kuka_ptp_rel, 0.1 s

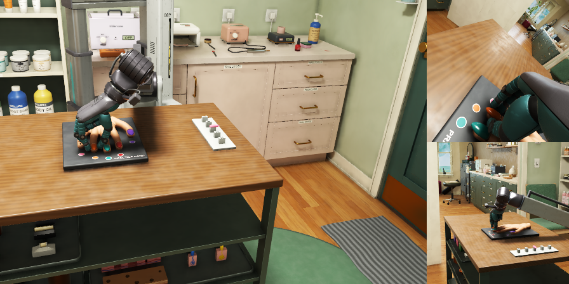R joints 30 111 289 -39 -102 70, 636 -474 41, -2 -1 -100, -37 -93 2, 15, tips 14 34 122, 23 64 122, 6 65 123, -8 29 65, -17 31 56. Torso joints 300. Camera 1547 -851 524, -68 59 -44, 63 78 6

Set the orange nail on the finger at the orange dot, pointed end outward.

PTP_REL {A1 -0.11, A2 0.16, A3 -0.8, A4 -0.59, A5 0.22, A6 0.01}
GRIP(16.2)
SET_index({index_x 0.0, index_y -1.5, index_z 0.3})
SET_middle({middle_x 0.0, middle_y -1.1, middle_z 0.0})
SET_little({little_x -0.2, little_y 0.0, little_z 1.2})
